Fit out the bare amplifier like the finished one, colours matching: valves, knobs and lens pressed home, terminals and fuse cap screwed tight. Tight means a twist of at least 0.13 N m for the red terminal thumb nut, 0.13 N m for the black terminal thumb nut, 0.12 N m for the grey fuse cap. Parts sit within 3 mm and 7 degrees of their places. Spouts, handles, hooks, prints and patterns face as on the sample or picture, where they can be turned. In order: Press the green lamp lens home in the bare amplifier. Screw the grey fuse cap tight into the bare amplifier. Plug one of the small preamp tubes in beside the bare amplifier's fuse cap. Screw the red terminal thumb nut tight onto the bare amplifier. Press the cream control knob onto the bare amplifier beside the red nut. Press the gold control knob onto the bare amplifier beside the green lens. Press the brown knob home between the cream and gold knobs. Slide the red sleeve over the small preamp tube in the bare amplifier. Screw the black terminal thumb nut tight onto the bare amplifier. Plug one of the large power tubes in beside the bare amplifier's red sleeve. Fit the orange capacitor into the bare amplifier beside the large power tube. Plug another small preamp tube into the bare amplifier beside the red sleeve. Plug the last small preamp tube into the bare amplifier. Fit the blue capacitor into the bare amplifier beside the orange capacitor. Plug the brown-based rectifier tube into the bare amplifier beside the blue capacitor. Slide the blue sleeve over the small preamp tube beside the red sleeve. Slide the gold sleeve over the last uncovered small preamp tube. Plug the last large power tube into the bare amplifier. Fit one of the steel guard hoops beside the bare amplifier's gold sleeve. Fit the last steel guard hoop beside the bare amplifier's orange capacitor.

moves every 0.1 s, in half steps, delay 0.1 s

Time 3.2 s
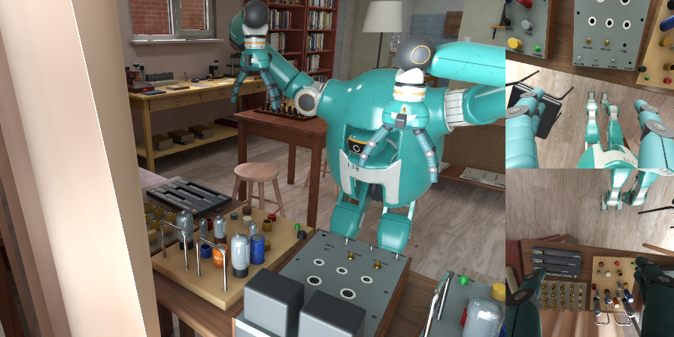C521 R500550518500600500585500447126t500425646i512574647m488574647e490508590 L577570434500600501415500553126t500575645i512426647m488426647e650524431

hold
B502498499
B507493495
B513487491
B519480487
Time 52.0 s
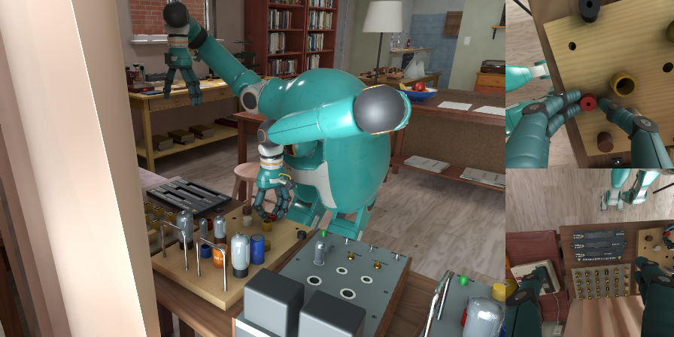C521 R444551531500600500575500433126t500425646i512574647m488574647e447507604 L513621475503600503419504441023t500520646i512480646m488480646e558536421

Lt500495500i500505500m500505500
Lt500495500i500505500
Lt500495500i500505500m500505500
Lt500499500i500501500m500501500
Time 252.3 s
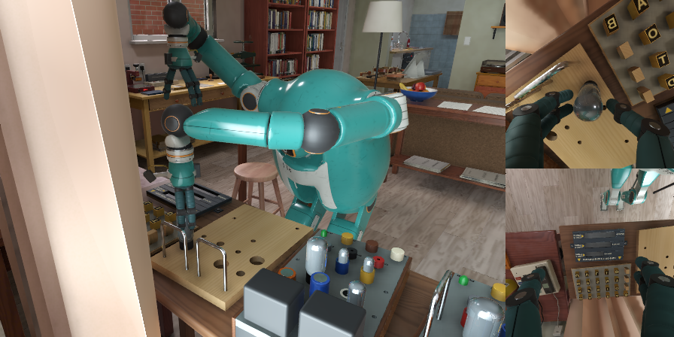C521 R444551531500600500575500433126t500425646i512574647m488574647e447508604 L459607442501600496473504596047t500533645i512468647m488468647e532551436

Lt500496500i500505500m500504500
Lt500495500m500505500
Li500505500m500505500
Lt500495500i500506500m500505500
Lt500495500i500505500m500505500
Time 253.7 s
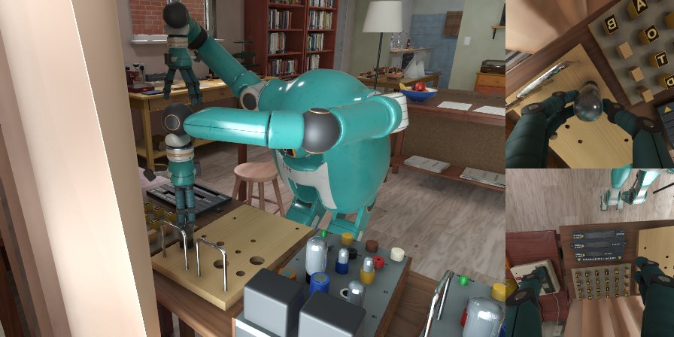C521 R444551531500600500575500433126t500425646i512574647m488574647e447508604 L459605442501600496473504596028t500523644i512477646m488478646e532550436

L545452472500512500500
L564448457500518500500
L578450453500522500500
L581452450500524498500
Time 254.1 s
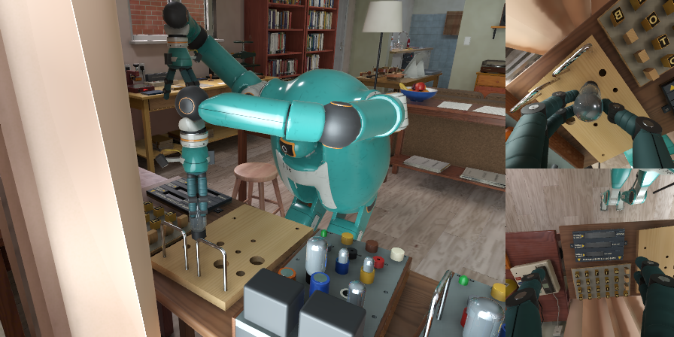C521 R444551531500600500575500433126t500425646i512574647m488574647e447508604 L472594434500600496485504599028t500523644i512477647m488478646e545544426

L581450450500524498500e577472461
L581450450502522500500e581470466
L581450448500522500500
L583452447500524498500
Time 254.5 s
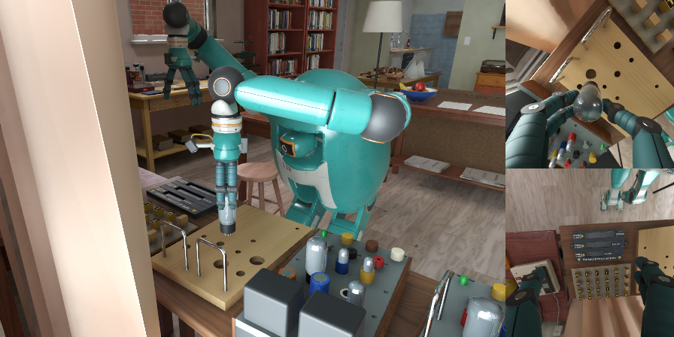C521 R444551531500600500575500433126t500425646i512574647m488574647e447508604 L487584424499600496501504600028t500523644i512477647m488478646e559540420

L583452449500524498500
Re500502500 L581452450500522500500e578472489
L583452449500522500500e581468495
L585458447500524498500e575476498
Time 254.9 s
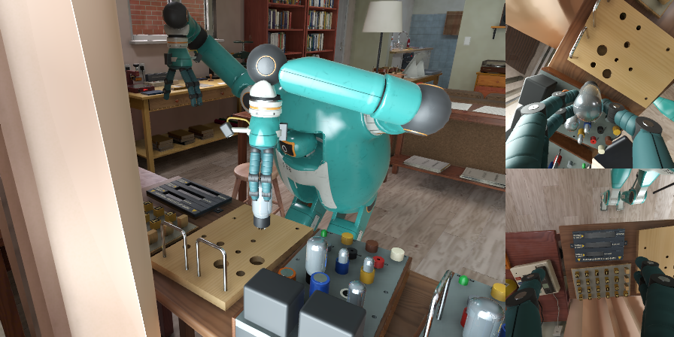C521 R444551531500600500575500433126t500425646i512574647m488574647e447508604 L505573412498600496518505598028t500523644i512477647m488478646e577535416

L586464445500524498500e574486500
L588476444502526498500e579494504
L590488444500526500500
L587510447500524500500
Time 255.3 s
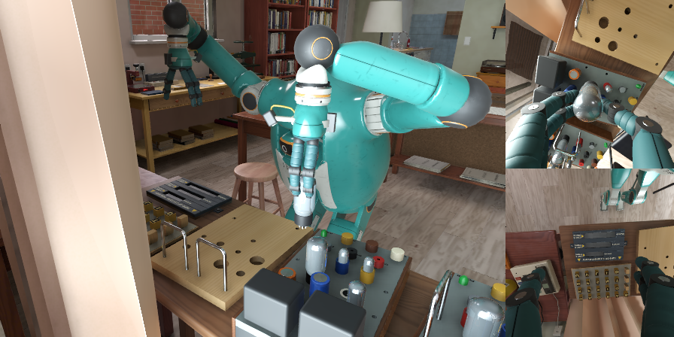C521 R444551531500600500575500433126t500425646i512574647m488574647e447508604 L524566400498600496537504593028t500523644i512477647m488478646e594531416

L581536450500522498500
L563564460500520498500
L547584470500516498500
L527586482500512500500
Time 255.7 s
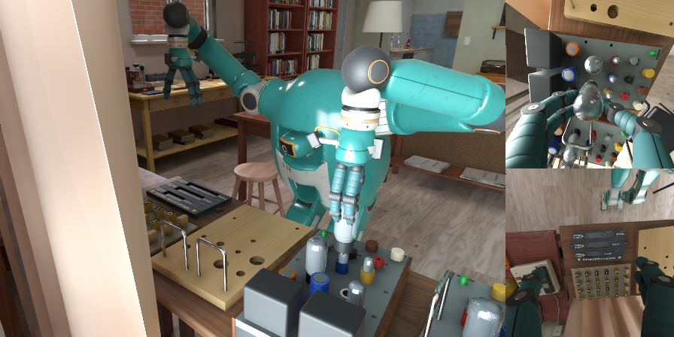C521 R444551531500600500575500433126t500425646i512574647m488574647e447508604 L541579390498600497552504585028t500523644i512477647m488478646e611536417

L514578491500508500500
L505556495498504500500
L502534498498502500500
L500516500500502500500
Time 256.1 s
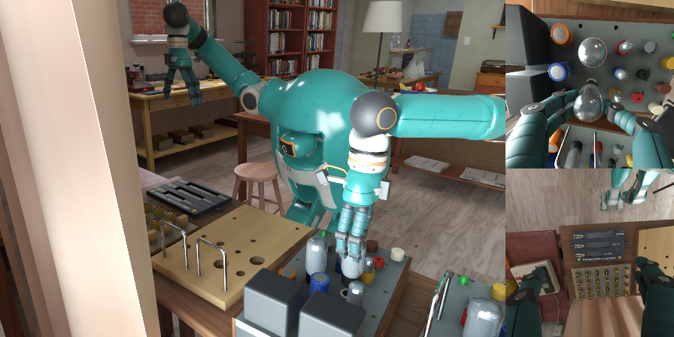C521 R444551531500600500575500433126t500425646i512574647m488574647e447508604 L543592388497600496556505583028t500523644i512477647m488478646e615539418

hold
hold
hold
L498500500500500502500
L498502500501500504500
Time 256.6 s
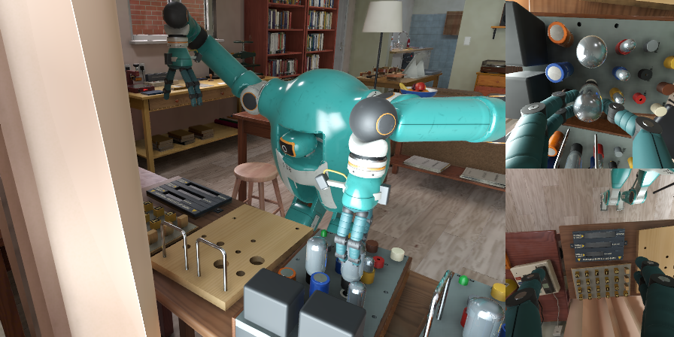C521 R444551531500600500575500433126t500425646i512574647m488574647e447508604 L543593388497600497556505583028t500523644i512477647m488478646e615539418

L500504500
L500508500500500502500
L500512500
L500512500
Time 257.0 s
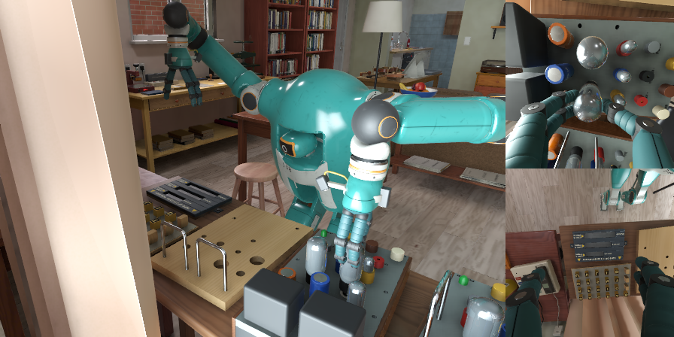C521 R444551531500600500575500433126t500425646i512574647m488574647e447508604 L543594388495600497556505583028t500523644i512477647m488478646e615539418

L500510500
L500510500
L500512500
L500512500
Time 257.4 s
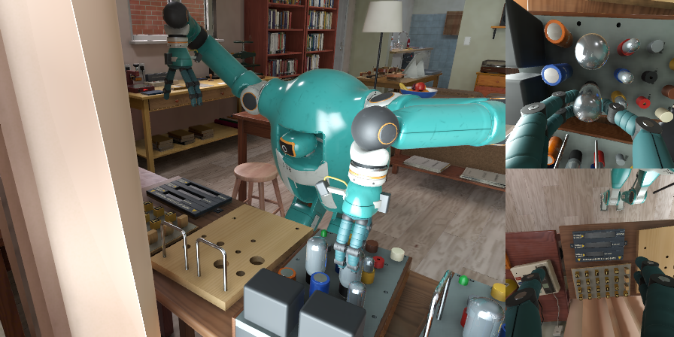C521 R444551531500600500575500433126t500425646i512574647m488574647e447508604 L543597388495600497556505583028t500523644i512477647m488478646e616540418

L500512500
L500514500t500469485i500529488
L500520500
R500500498 L502524500
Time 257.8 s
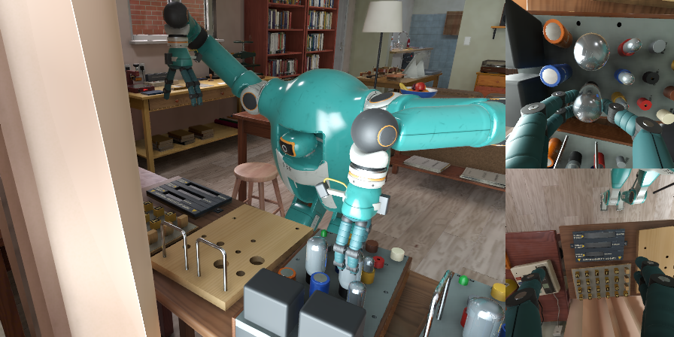C521 R444551531500600500575500433126t500425646i512574647m488574647e447508604 L543597389495600497556506583028t500522644i512477647m488478646e616541418

L502526498
L500532498t500468484i500528488
L500536498
L499502496502500500500
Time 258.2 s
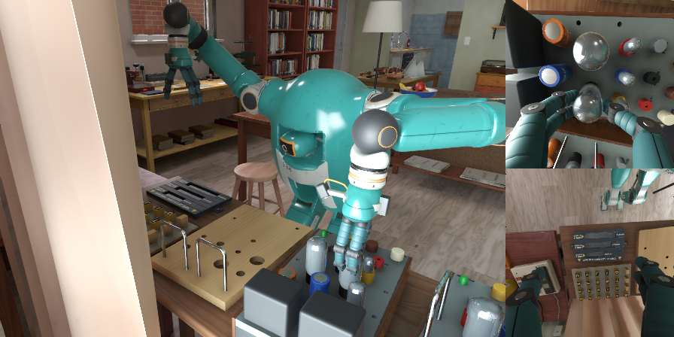C521 R444551531500600500575500433126t500425646i512574647m488574647e447508604 L543598389494600496556507583028t500522644i512477646m488478646e616541418

L500502498
hold
L500504498
hold
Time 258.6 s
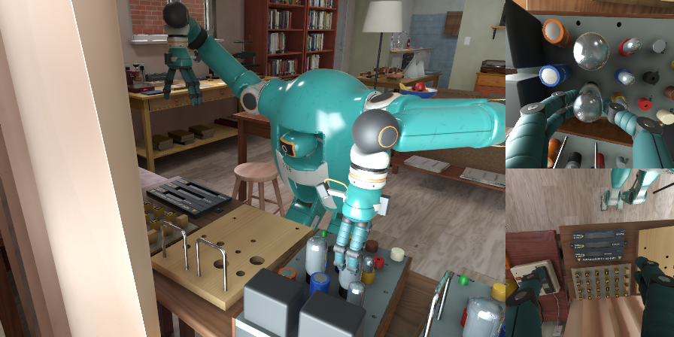C521 R444551531500600500575500433126t500425646i512574647m488574647e447508604 L543597389495600497556506583028t500523644i512477646m488478646e616541418

hold
L500502500502500498500
hold
hold
L500500500
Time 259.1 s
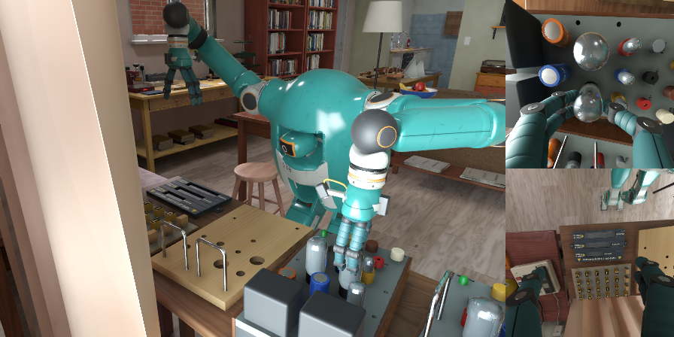C521 R444551531500600500575500433126t500425646i512574647m488574647e447508604 L543597389496600497556505583028t500523644i512477646m488478646e616541418

hold
L500500500500500500500
L500502500t500475490i500521493m500520493
Lt500491497i500507498m500507498
Lt500501500i500499500m500499500
L500504500t500502500i500498500m500498500
Lt500503500i500497500m500497500
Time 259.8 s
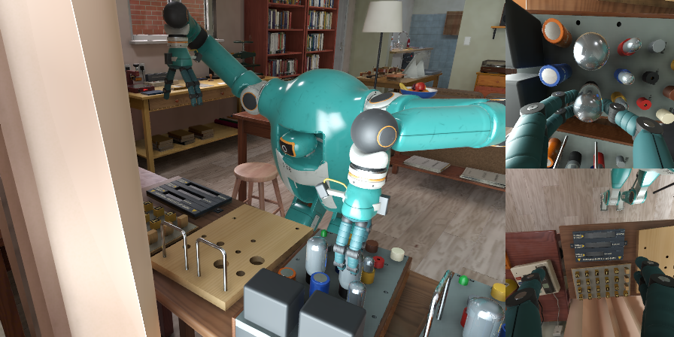C521 R444551531500600500575500433126t500425646i512574647m488574647e447508604 L543597389495600497556505583030t500524644i512476647m488477646e616541418

Lt500504500i500496500m500496500
L500500500t500506501i500494500m500494500
L498490500t500504501i500496500
L496474501t500503501
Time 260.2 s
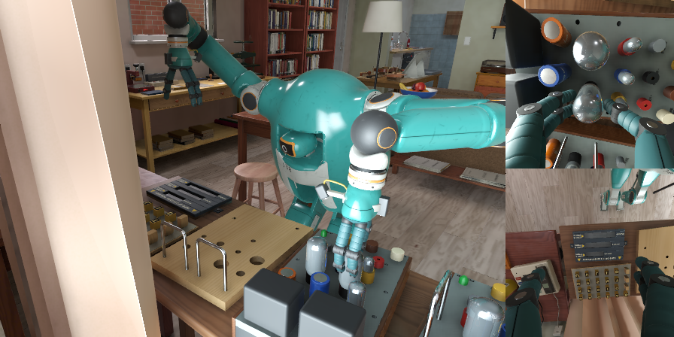C521 R444551531500600500575500433126t500425646i512574647m488574647e447508604 L543598389496600497556505583041t500529645i512471647m488472646e616541418

L484454503
L469440509
L440448517500502500500
L413466525500504500500
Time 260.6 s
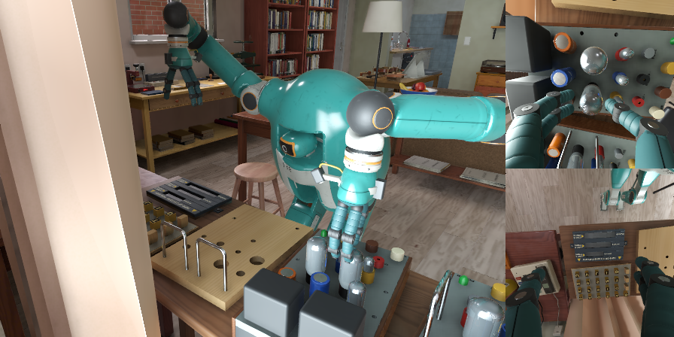C521 R444551531500600500575500433126t500425646i512574647m488574647e447508604 L538587390495600497556505583044t500531645i512470647m488469646e609539416

L400488530
L398506530500502498500e408504489
L398520530498504498500e409506495
L398524528
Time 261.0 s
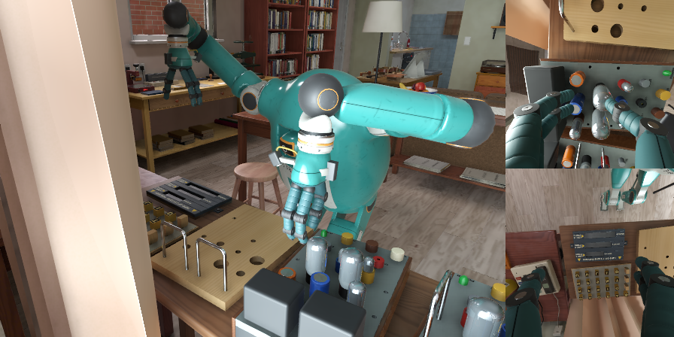C521 R444551531500600500575500433126t500425646i512574647m488574647e447508604 L519585396496600498558504581044t500531645i512470647m488469646e594540414

L400528528500502500500
L400528530500504500500
L400528530
L404528529498502500500
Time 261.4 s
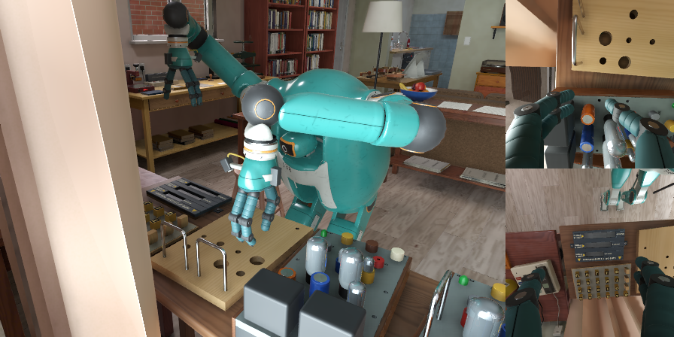C521 R444551531500600500575500433126t500425646i512574647m488574647e447508604 L495592403497600497560504580044t500531645i512470647m488469646e567544416

L417534524498502500500
L434536518498502500500
L463534510
L488528503
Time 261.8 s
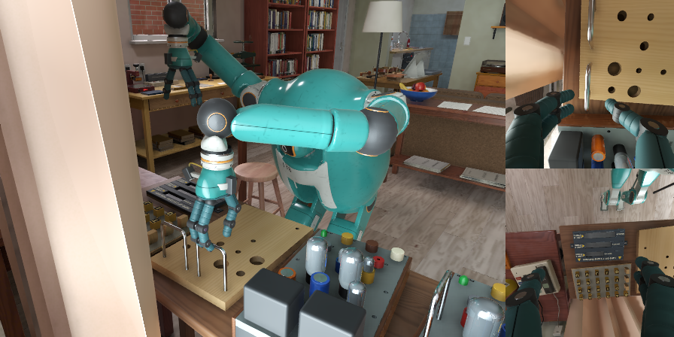C521 R444551531500600500575500433126t500425646i512574647m488574647e447508604 L478599408497600496561505579044t500531645i512470647m488469646e553547421

L502516500
L502504500
hold
hold
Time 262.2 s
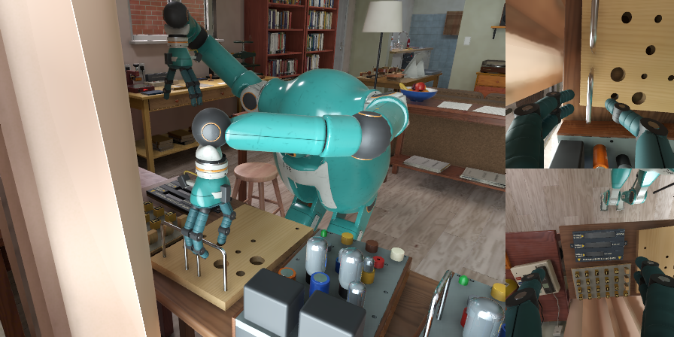C521 R444551531500600500575500433126t500425646i512574647m488574647e447508604 L478602408497600496561505579044t500531645i512470647m488469646e553548421

L498498500t500495500i500505500m500504500
L498498502
L498498502t500495500i500505500m500504500
Lt500495500i500505500m500504500
Lt500495500i500505500m500504500
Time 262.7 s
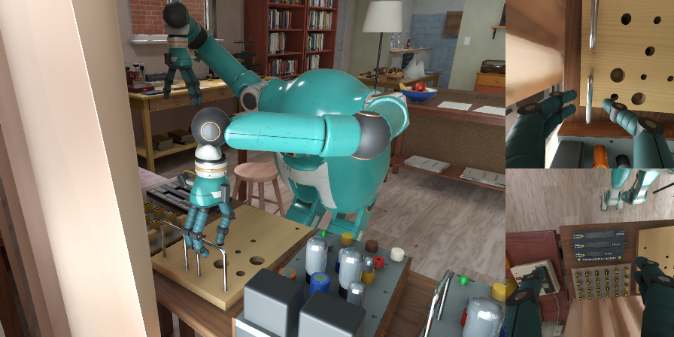C521 R444551531500600500575500433126t500425646i512574647m488574647e447508604 L477601408497600496561505579035t500526645i512475647m488473646e553548421

Lt500495500i500505500m500504500
Lt500495500i500505500m500504500
Lt500495500i500505500m500504500
Lt500495500i500505500m500504500
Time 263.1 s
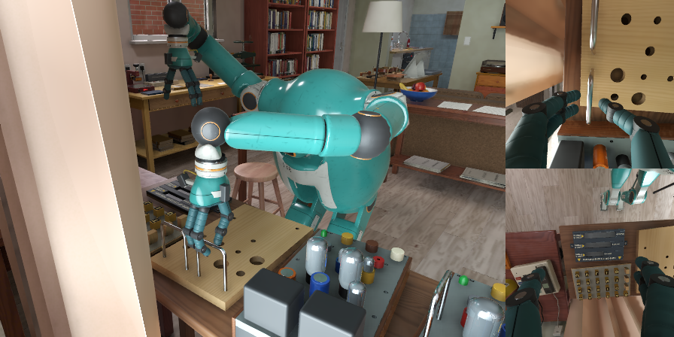C521 R444551531500600500575500433126t500425646i512574647m488574647e447508604 L477601408497600496561505579026t500521645i512479647m488477646e553548421

Lt500495500i500505500m500504500
Lt500495500i500505500m500504500
Lt500495500i500505500m500504500
Lt500495500i500505500m500504500
